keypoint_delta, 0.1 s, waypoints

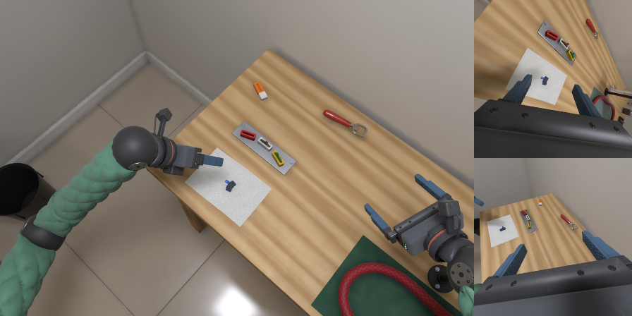R 327 724 223, -30 53 80, 86 -22 46, 110. L -80 826 348, 60 77 21, 78 -51 -36, 80. Camera 967, 0 92 39, 100 0 0

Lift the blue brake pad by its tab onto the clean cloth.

done
